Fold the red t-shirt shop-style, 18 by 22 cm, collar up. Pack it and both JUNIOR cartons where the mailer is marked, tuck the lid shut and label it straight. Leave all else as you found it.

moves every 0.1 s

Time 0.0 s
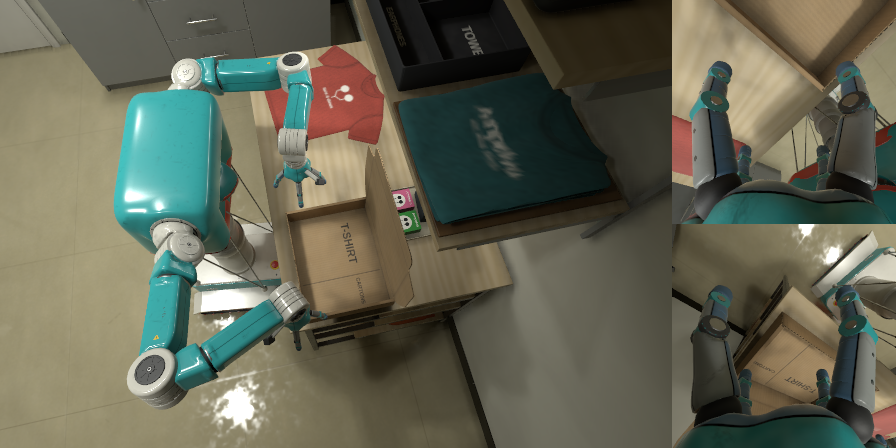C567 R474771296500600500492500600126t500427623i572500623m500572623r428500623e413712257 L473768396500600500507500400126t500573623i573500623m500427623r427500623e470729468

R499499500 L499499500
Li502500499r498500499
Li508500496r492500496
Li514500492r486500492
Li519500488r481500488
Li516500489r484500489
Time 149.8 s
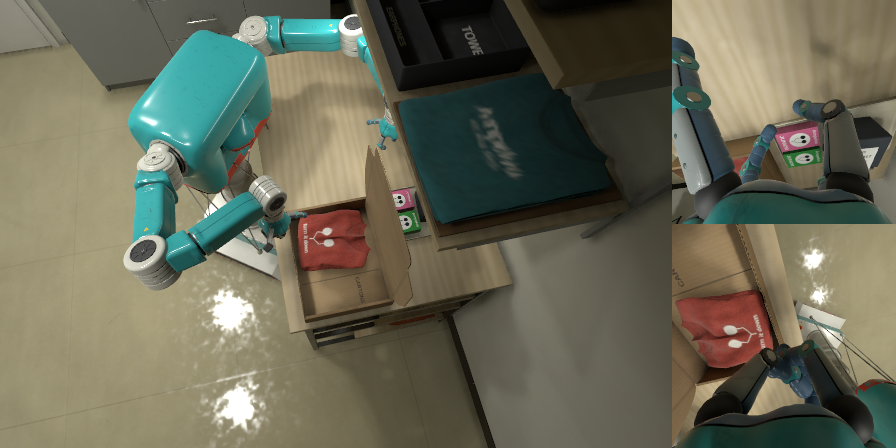C567 R460763352499599489435508576000t500524580i485500594m500499609r403500607e401709316 L544773436500600500575500566030t500522623i596500608m500478623r409500613e516726503

R479498489507511499500
R483498491506509499500
R486498493505506499500
R490499495503504500500
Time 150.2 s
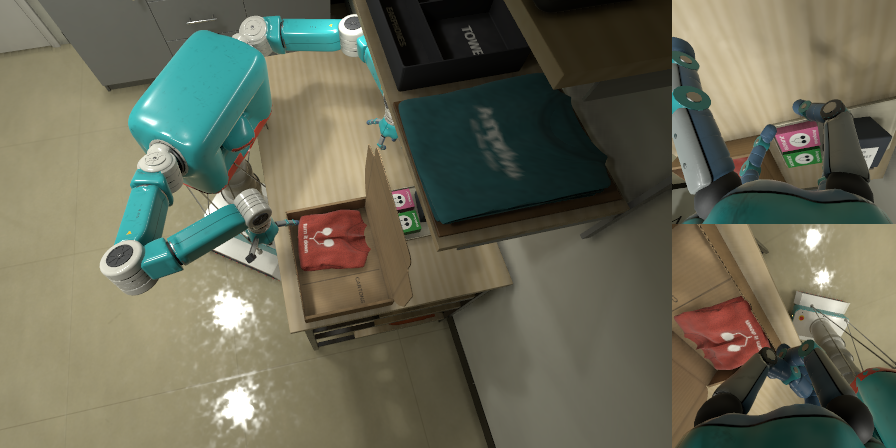C567 R452763348500600499447501585000t500524580i485500594m500499609r403500607e389710313 L544773436500600500575500566030t500522623i596500608m500478623r409500613e516726503

R494499497501503500500
hold
R499498500500500500500
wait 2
R502499499
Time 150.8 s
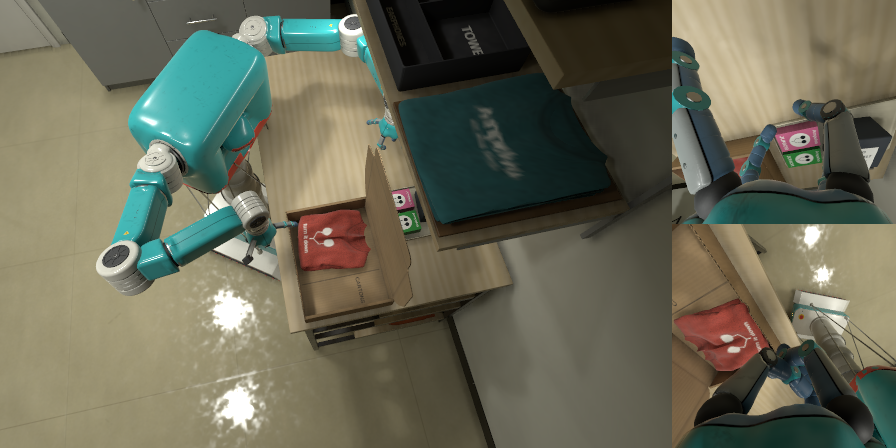C567 R451763347500600500448500585000t500524580i485500594m500499609r403500607e387710313 L544773436500600500575500566030t500522623i596500608m500478623r409500613e516726503

R505500497500501500500
R509502493500503500500
R513504490500504500500
R519506487500505500500
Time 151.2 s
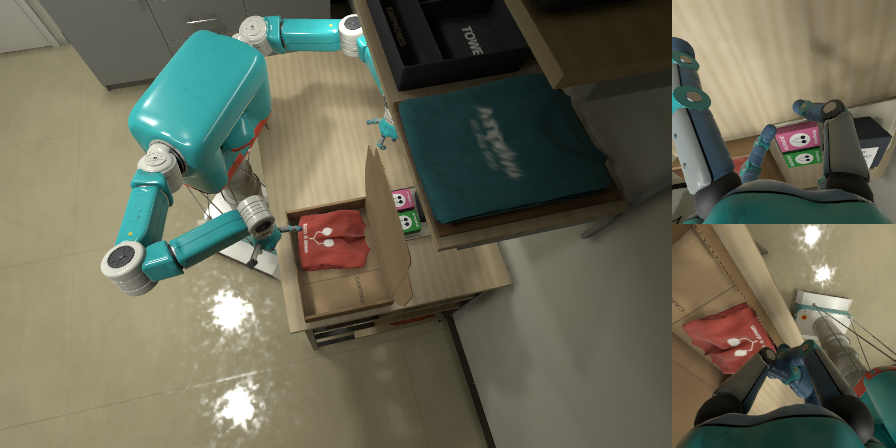C567 R455764344500600500451500587000t500524580i485500594m500499609r403500607e389711313 L544773436500600500575500566030t500522623i596500608m500478623r409500613e516726503

R524508484500506500500
R527511483500507499500
R529513484500508499500e522505503
R529514486499508500500
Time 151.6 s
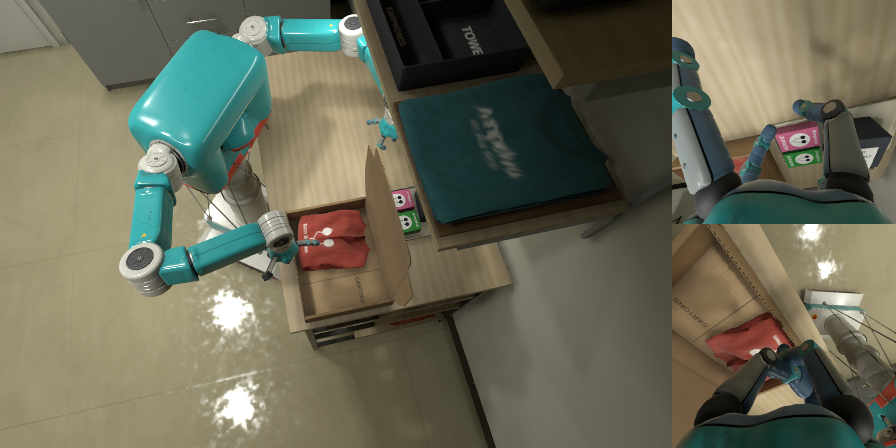C567 R467770337500600501461499592000t500524580i485500594m500499609r403500607e398714314 L544773436500600500575500566030t500522623i596500608m500478623r409500613e516727503

R530514488499508500500
R531517489500507500500
R533519490500506499500
R534521492499506499500
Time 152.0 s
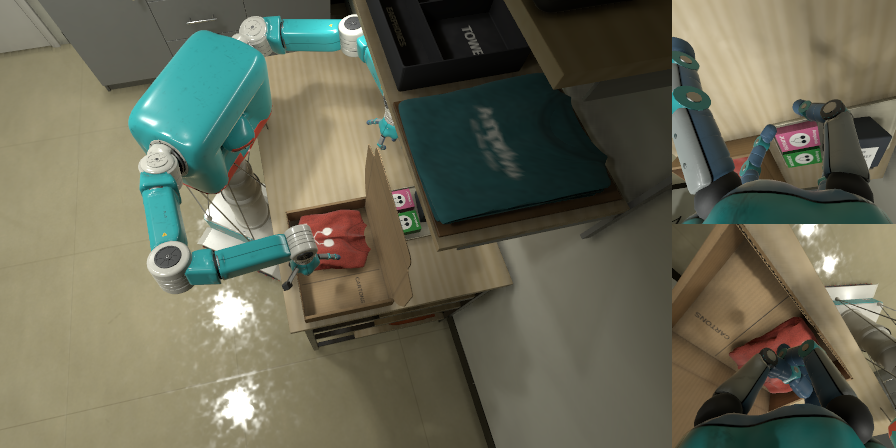C567 R481777332500600501471499596000t500524580i485500594m500499609r403500607e410719316 L544773436500600500575500566030t500522623i596500608m500478623r409500613e516727503

R531523494499506499500
R525525496500506499500
R518527497500506500500i496500492
R510531499
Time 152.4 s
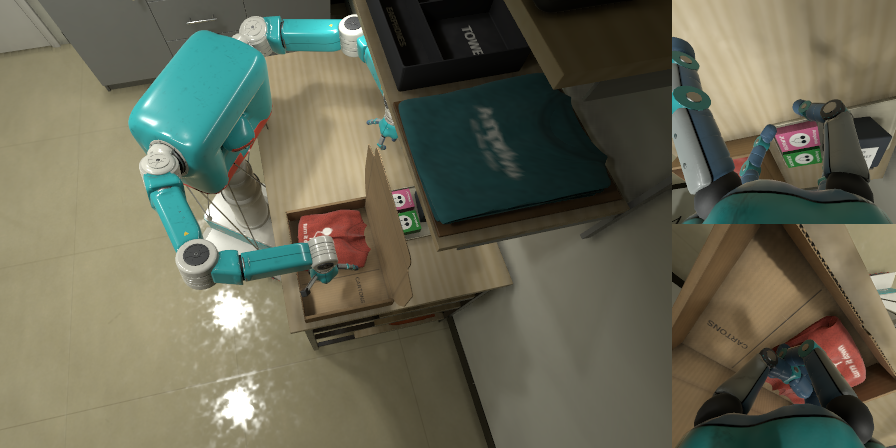C567 R492789330499600501479499598000t500524580i485500595m500499609r403500607e421726320 L544773436500600500575500566030t500522623i596500608m500478623r409500613e516727503

R505536502
R501535503
R500531503
R499522506
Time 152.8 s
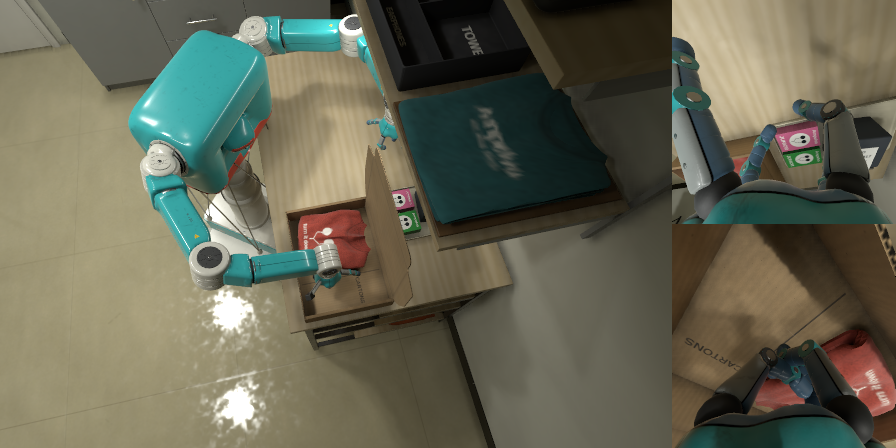C567 R494804331499600500480499598000t500524580i485500594m500499609r403500607e424733321 L544773436500600500575500566030t500522623i596500608m500478623r409500613e516727503

R498512508
R498505509
R498502508
hold
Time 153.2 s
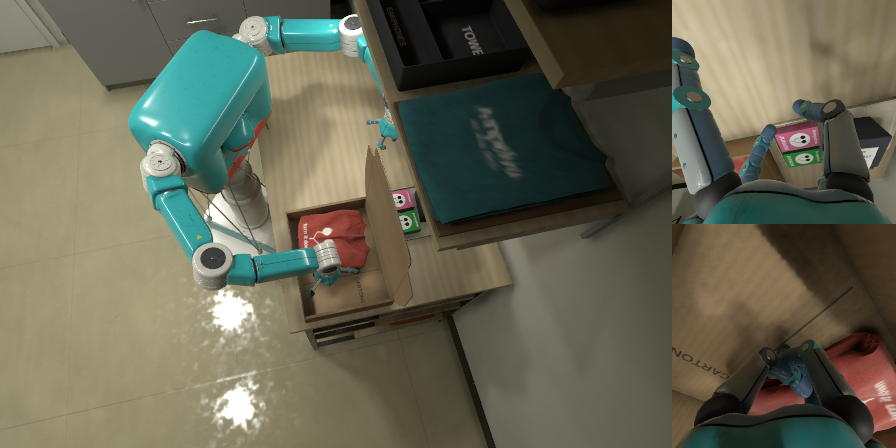C567 R494808334500600500480500598000t500524580i485500594m500499609r403500607e425735321 L544773436500600500575500566030t500522623i596500608m500478623r409500613e516727503

hold
hold
R498498503
R498498506
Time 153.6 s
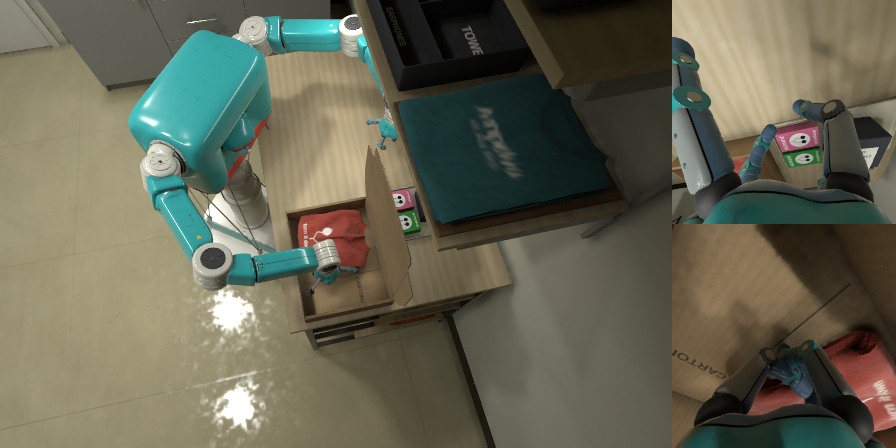C567 R493809335500600500480500598000t500524580i485500594m500499609r403500607e425735321 L544773436500600500575500566030t500522623i596500608m500478623r409500613e516727503

R497498509
R497499512
R497499513
R497498513m500491491e503495502
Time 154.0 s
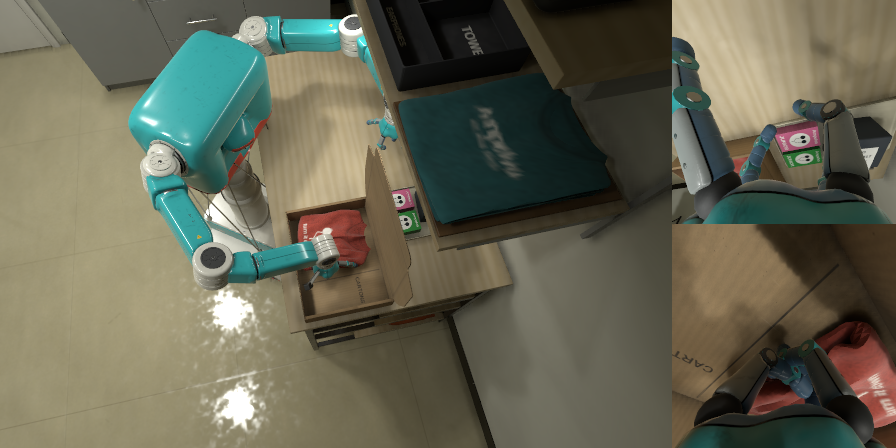C567 R492809340500600500480500598000t500524580i485500594m500499609r403500607e425735321 L544773436500600500575500566030t500522623i596500608m500478623r409500613e516727503

R497498511
R498498508
R498499504
hold
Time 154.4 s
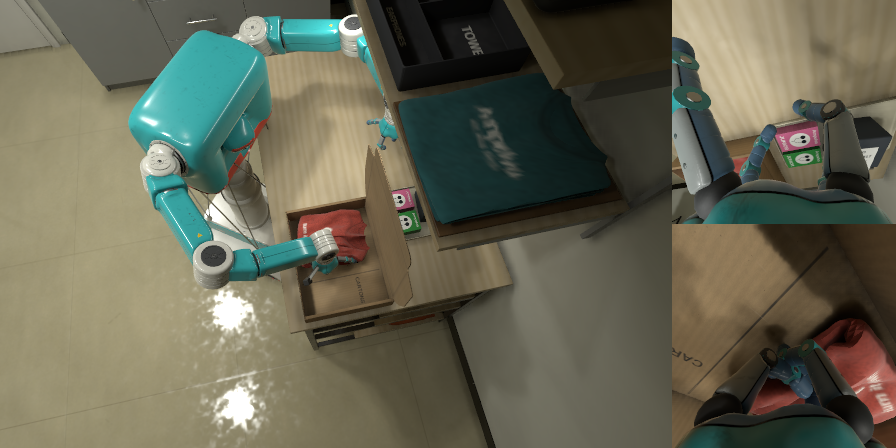C567 R492808343500600500480500598000t500524580i485500594m500499609r403500607e425733322 L544773436500600500575500566030t500522623i596500608m500478623r409500613e516727503

hold
R500499498
R501498494
R502497489
R502495485
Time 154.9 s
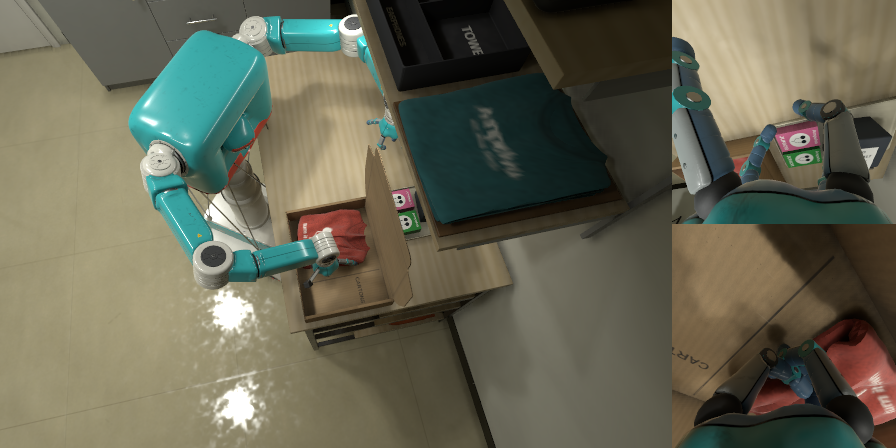C567 R492808340500600500480500598000t500524580i485500594m500499609r403500607e425734322 L544773436500600500575500566030t500522623i596500608m500478623r409500613e516727503

R502492486
R501486489
R500474492
R498463494
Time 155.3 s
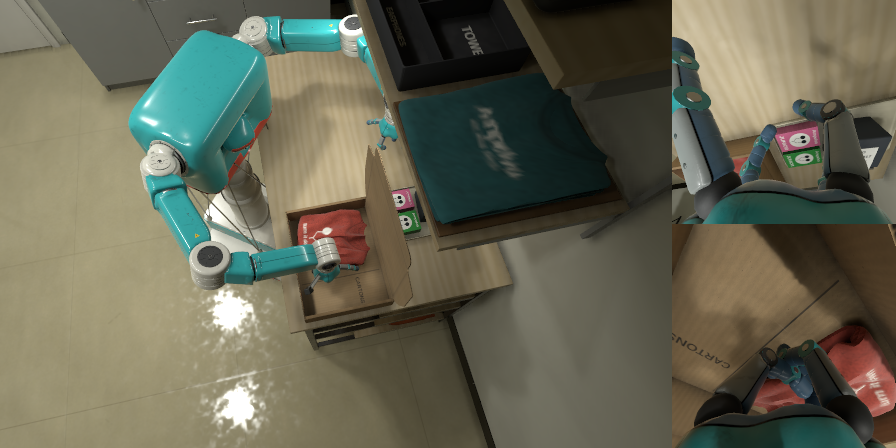C567 R493802335500600500480499598000t500524580i485500594m500499609r403500607e424731321 L544773436500600500575500566030t500522623i596500608m500478623r409500613e516727503

R497459496
R495460498
R488464498
R481468499
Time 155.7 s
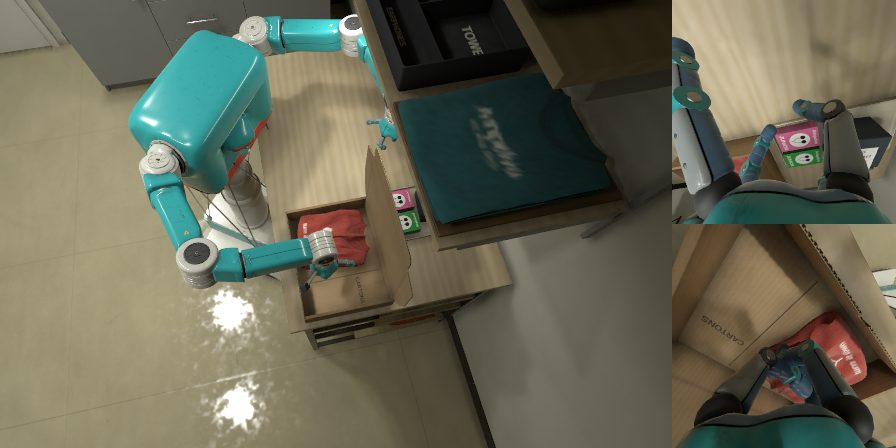C567 R490786333500600500480500598000t500524580i485500594m500499609r403500607e419723319 L544773436500600500575500566030t500522623i596500608m500478623r409500613e516727503

R473470500
R468473500
R466478500
R466483500500500500500
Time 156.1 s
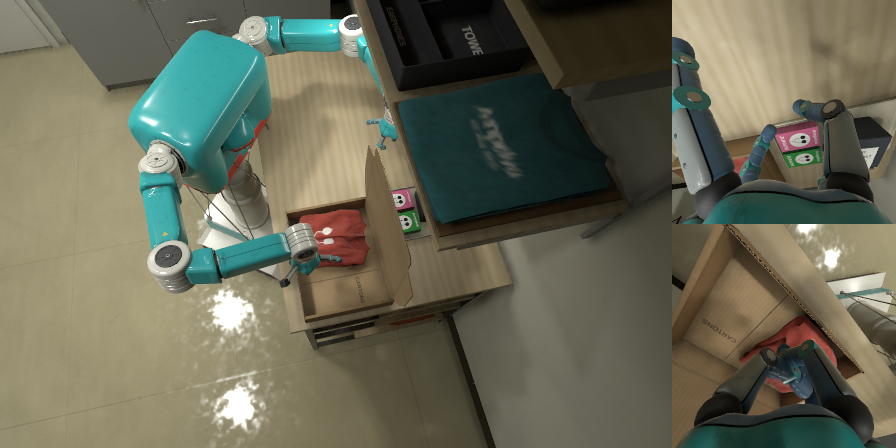C567 R478775333500600500480500598000t500524580i485500594m500499609r403500607e407717315 L544773436500600500575500566030t500522623i596500608m500478623r409500613e516727503

R466487501
R466490503
R465491504
R465492505
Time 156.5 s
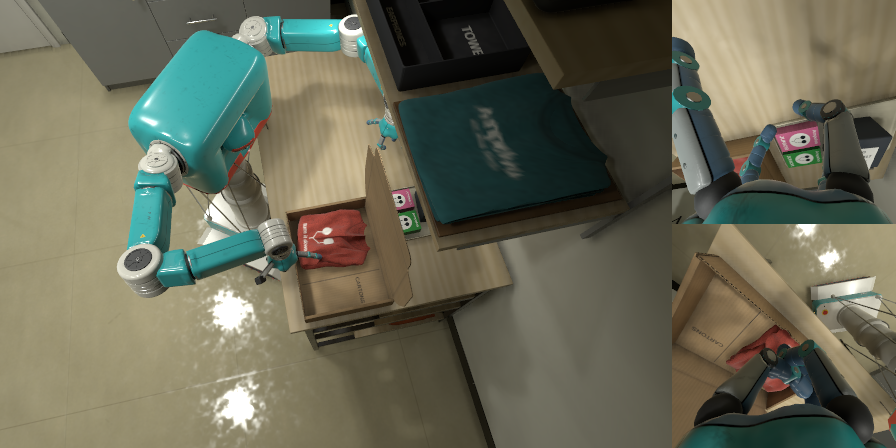C567 R463771334500600500480500598000t500524580i485500594m500499609r403500607e393714313 L544773436500600500575500566030t500522623i596500608m500478623r409500613e516727503

R464493506
R463494507
R466495507
R470496506
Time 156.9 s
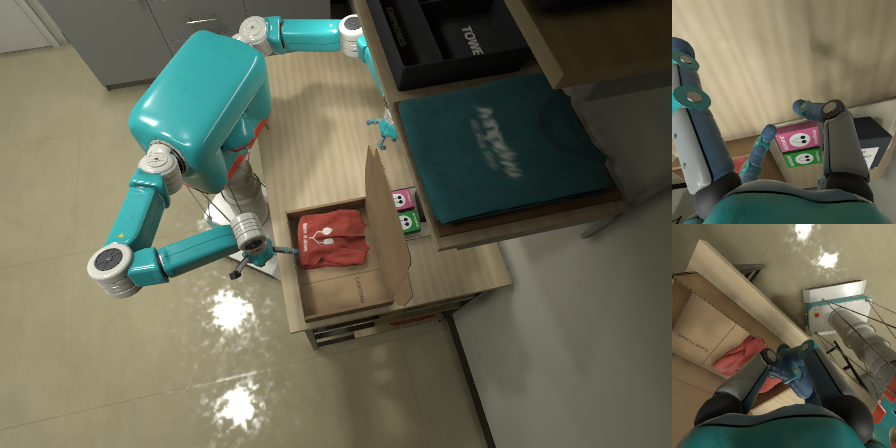C567 R449769336500600500480500598000t500524580i485500594m500499609r403500607e379713312 L544773436500600500575500566030t500522623i596500608m500478623r409500613e516727503

R476497505
R481498505
R487499504
R492499502
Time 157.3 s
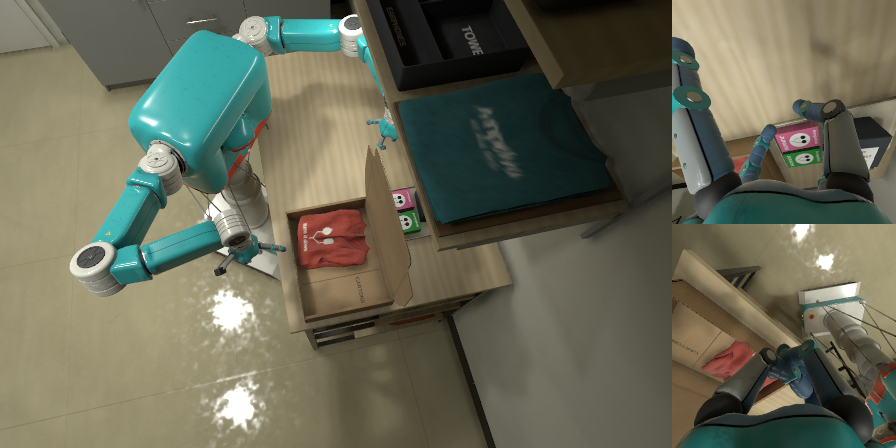C567 R439768338500600500480500598000t500524580i485500594m500499609r403500607e371712313 L544773436500600500575500566030t500522623i596500608m500478623r409500613e516727503

R496499501
hold
hold
Ri498500497m500492492
Rt500492517i505500508m500500501
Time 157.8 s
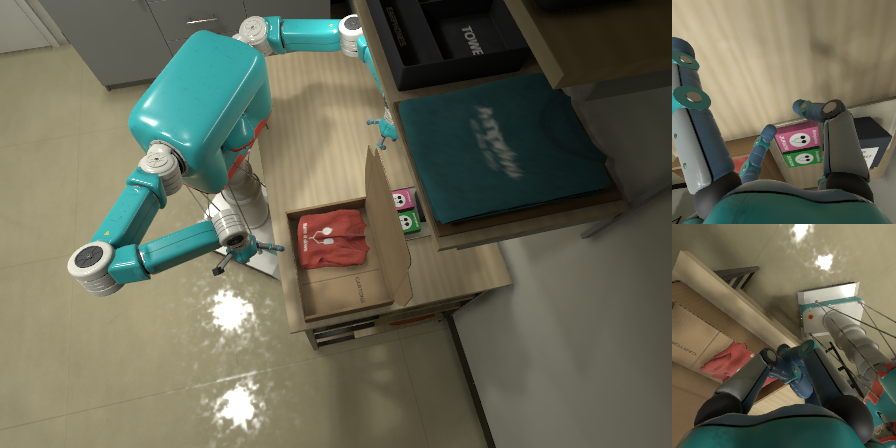C567 R439768339500600500480500598000t500524580i486500595m500499609r403500607e370712313 L544773436500600500575500566030t500522623i596500608m500478623r409500613e516727503

Rt500468540i538500531m500523515r499500500
Rt500432548i580500530m500555518r500500501
Rt500412538i604500506m500564510
Rt500427510m500547502r502500502
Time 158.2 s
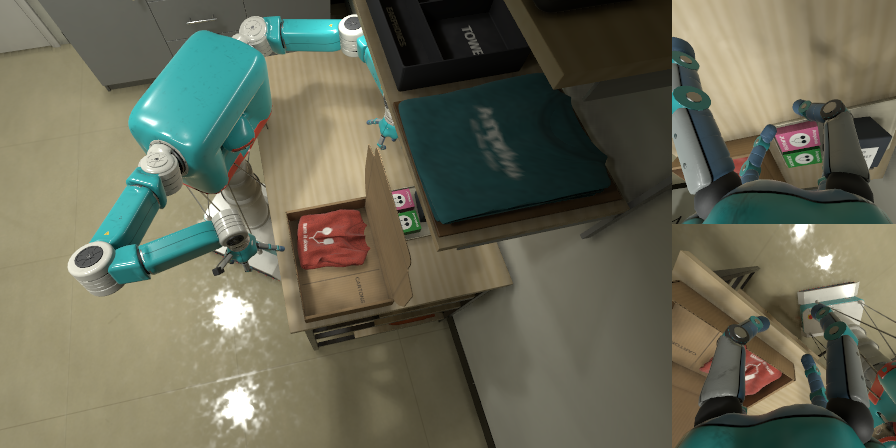C567 R439768339500600500480500598082t500455629i565500627m500550628r403500607e370712313 L544773436500600500575500566030t500522623i596500608m500478623r409500613e516727503

Rt500459496m500532495
Rt500483495
Ri508500494m500509497
hold
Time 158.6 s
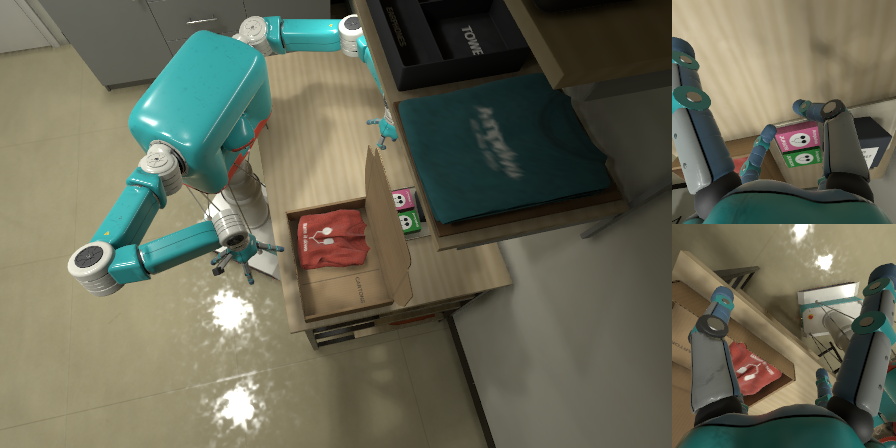C567 R439768339500600500480500598126t500428623i595500609m500572624r404500609e370712313 L544773436500600500575500566030t500522623i596500608m500478623r409500613e516727503

hold
Rt500499500
L500498502500499500500 B499500499
R498498500500501500500 L501498502 B498500497
